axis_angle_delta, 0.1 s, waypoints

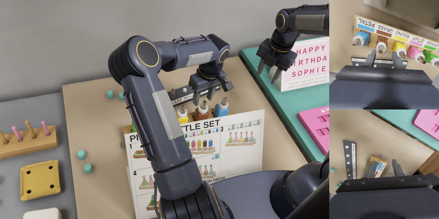R 467 -228 232, 0 0 -100, -86 -51 0, 47. L 474 -7 161, 0 0 -100, -20 98 0, 46. Base. Camera -137 352 951, 59 -21 -78, -28 -96 5

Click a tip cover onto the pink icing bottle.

right position: 0.0 0.1 0.0
left position: -0.5 2.1 0.9; rotation: 0.01 0.02 1.00 9.5; gripper: 4.3
base: 0.0 -0.1 0.0
